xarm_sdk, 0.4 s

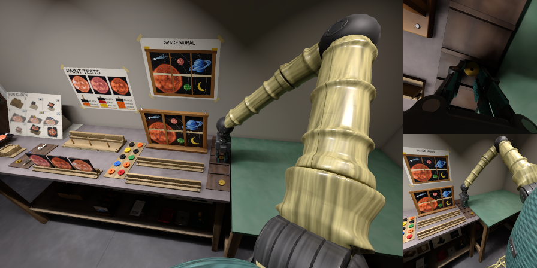R 546 -535 7, 1 0 -100, -71 -71 0, 28. Base. Head -38 37. Camera 119 -54 661, 63 -49 -60, -62 -79 0
arm.set_servo_cartesian([546.1, -534.7, 7.1, -179.7, -0.6, -44.9])
arm.set_gripper_position(215)
base.move(0.0, 0.0, 0.0)
head.move(-38.0, 37.0)

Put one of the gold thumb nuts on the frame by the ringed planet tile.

arm.set_servo_cartesian([546.0, -534.7, 22.2, -179.7, -0.7, -45.0])
arm.set_gripper_position(4)
base.move(0.1, 0.0, 0.0)
